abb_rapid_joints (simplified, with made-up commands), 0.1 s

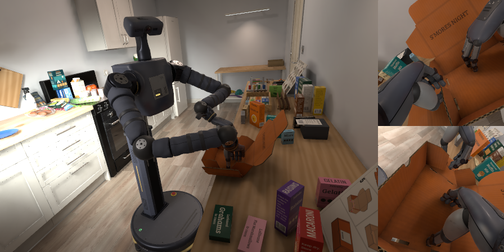R joints 47 24 -48 75 81 -80 -66, 542 -86 876, 1 2 -100, -14 99 2, 89, tips 15 -6 124, 21 99 125, 4 99 125, -13 99 122, -28 99 105. L joints 58 30 -92 122 7 -95 104, 470 53 913, 24 -9 -97, -95 -20 -22, 8, tips 16 -40 120, 21 -62 123, 4 -64 124, -12 -65 122, -28 -67 109. Torso joints 744. Base. Camera 842 -834 1401, -52 77 -38, 85 52 -10
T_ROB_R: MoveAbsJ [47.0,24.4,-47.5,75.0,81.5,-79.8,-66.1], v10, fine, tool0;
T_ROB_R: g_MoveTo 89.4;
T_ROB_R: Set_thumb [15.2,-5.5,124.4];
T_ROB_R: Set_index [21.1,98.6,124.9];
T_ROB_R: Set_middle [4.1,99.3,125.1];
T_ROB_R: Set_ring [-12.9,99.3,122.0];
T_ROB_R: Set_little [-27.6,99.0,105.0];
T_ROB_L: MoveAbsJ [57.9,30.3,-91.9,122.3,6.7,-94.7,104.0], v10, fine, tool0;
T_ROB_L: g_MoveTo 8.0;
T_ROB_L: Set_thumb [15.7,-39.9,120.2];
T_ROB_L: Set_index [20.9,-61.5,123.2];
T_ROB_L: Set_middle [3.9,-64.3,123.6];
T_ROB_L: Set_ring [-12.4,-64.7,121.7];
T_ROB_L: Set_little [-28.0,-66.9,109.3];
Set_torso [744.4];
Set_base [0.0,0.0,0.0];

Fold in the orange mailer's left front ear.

T_ROB_R: MoveAbsJ [46.5,23.9,-47.8,73.4,81.5,-79.5,-67.2], v80, fine, tool0;
T_ROB_R: g_MoveTo 74.8;
T_ROB_R: Set_thumb [14.9,3.4,125.4];
T_ROB_R: Set_index [21.0,98.6,124.8];
T_ROB_R: Set_middle [4.9,98.2,126.7];
T_ROB_R: Set_ring [-12.9,99.5,122.0];
T_ROB_R: Set_little [-27.6,99.1,105.0];
T_ROB_L: MoveAbsJ [60.4,24.4,-88.7,115.7,18.8,-95.1,99.4], v300, fine, tool0;
T_ROB_L: g_MoveTo 0.0;
T_ROB_L: Set_thumb [17.7,-54.9,115.2];
T_ROB_L: Set_index [20.9,-52.5,121.2];
T_ROB_L: Set_middle [3.9,-58.3,122.6];
T_ROB_L: Set_ring [-12.4,-65.9,121.7];
T_ROB_L: Set_little [-27.9,-66.8,109.3];
Set_torso [743.5];
Set_base [-0.1,0.0,0.0];
